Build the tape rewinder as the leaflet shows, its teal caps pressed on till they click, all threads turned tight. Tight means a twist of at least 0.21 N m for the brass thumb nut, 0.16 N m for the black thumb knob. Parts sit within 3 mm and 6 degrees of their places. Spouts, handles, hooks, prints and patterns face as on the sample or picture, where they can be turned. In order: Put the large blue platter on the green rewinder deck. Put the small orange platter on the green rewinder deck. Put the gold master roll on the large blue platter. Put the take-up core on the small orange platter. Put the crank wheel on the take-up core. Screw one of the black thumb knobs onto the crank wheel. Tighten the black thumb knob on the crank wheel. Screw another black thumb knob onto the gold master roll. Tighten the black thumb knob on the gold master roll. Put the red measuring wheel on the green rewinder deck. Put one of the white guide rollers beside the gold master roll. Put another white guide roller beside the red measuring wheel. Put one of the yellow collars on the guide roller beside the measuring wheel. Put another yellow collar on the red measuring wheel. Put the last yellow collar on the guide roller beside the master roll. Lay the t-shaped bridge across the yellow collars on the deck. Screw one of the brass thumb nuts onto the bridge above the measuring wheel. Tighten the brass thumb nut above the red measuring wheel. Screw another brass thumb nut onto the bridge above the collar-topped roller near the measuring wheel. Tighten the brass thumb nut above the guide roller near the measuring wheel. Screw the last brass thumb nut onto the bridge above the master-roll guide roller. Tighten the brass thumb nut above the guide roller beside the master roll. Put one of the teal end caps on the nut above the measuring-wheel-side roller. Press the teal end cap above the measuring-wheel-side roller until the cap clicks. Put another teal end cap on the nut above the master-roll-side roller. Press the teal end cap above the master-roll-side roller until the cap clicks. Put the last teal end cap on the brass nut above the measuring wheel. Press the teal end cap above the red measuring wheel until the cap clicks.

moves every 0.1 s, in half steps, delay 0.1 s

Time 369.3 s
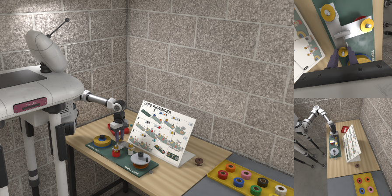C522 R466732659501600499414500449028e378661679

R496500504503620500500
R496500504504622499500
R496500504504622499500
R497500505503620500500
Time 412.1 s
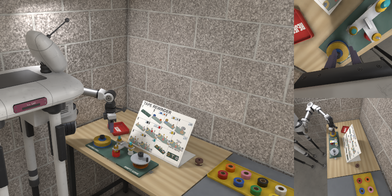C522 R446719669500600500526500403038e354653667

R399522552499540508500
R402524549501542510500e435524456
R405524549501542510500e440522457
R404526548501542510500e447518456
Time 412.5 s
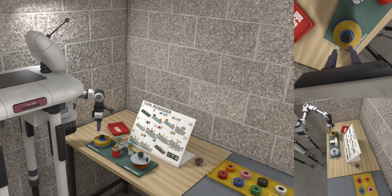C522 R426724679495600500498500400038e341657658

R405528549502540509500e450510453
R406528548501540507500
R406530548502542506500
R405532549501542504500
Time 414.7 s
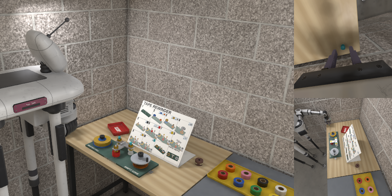C522 R374744706491599508431500427038e321667635

R500520500
R500514500500500500462e500514500
R500508500
hold
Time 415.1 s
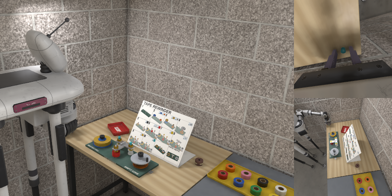C522 R374748706491599508431500427038e321670635

R499500501
hold
hold
hold
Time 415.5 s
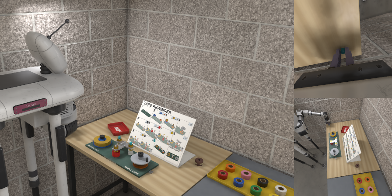C522 R374748706491599508431500427014e321670635

hold
R501486499
R506466495
R524438482500502500500
R543422467
R561418451
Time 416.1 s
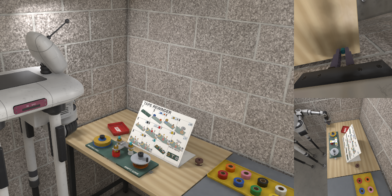C522 R377740704491599508431500428014e321663634

R573428444500502500500
R583444437
R588454433499502499500
R591462430499502499500
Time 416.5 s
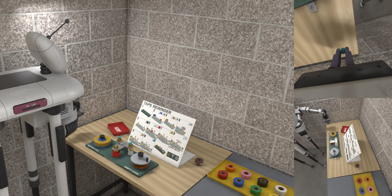C522 R392726692491599509430500428014e324655636

R591468430499504499500
R594476428e537482548
R594480428e546484555
R595484427499502499500
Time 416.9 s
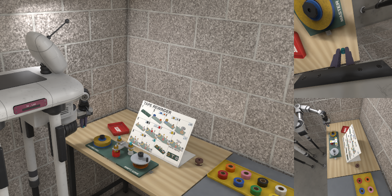C522 R407720680492599509429500430014e329651642

R595486426
R595490426499504499500
R595492426
R595496426
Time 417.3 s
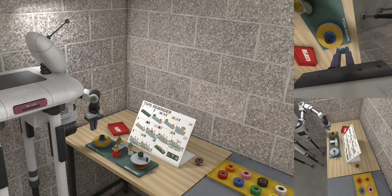C522 R428717663492599509428500431014e346646659

R597498425500502500500e613500576
R595502427e624520577
R595504427499502499500e629516565
R586504432499502499500
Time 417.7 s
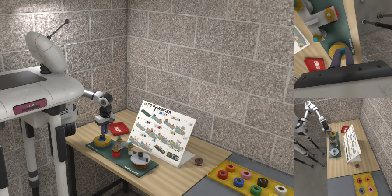C522 R445717651492599510427500432014e364646670

R575504439
R554504458
R534504475
R516502488
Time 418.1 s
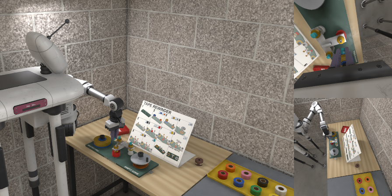C522 R460718639492599509426500433014e387645677

hold
R501500499
hold
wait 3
R501514501
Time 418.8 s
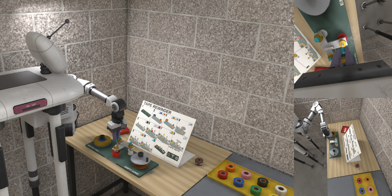C522 R462718637492599509426501432014e390645677

R501526501
R501536501
R500534503
R499528501
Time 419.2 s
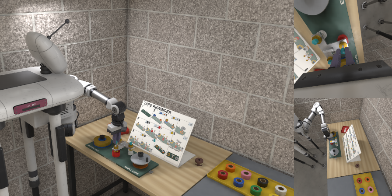C522 R462724638492599509426500432014e392647678

R500520500
R501514499
hold
hold
